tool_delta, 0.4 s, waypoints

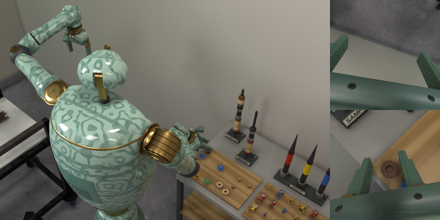R 200 1477 1273, 74 65 17, 23 -2 -97, 42. L -426 1058 1504, 0 100 0, -84 0 54, 110. Base. Camera 1536, -1 69 72, 100 1 0

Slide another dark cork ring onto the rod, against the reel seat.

R475502521 L500500500 B500500500
